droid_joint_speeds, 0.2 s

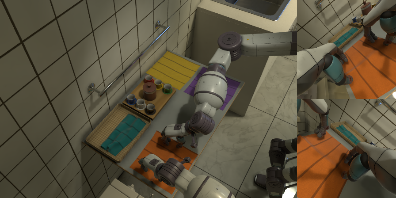R joints 103 -1 -100 89 -141 85 -81, 676 278 21, 1 0 -100, 100 -5 1, 33, tips 22 31 154, 30 85 154, 5 85 155. L joints 46 63 -21 99 71 -58 -9, 708 464 41, 1 -1 -100, -91 42 -1, 59, tips 21 -18 153, 30 -98 154, 6 -98 154. Torso joints 444. Base. Camera 507 987 1278, 24 -58 -78, -94 -35 -2

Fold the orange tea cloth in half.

[0.00, 0.00, 0.00, 0.00, 0.00, 0.00, 0.00, 0.72, 0.000, 0.000, 0.000, 0.000, 0.000, 0.000, 0.000, 0.000, 0.000, 0.02, -0.01, -0.01, 0.00, -0.01, -0.01, 0.01, 0.54, 0.000, -0.001, 0.000, 0.000, 0.000, 0.000, 0.000, -0.005, 0.000, 0.000, 0.000, 0.000, 0.00]
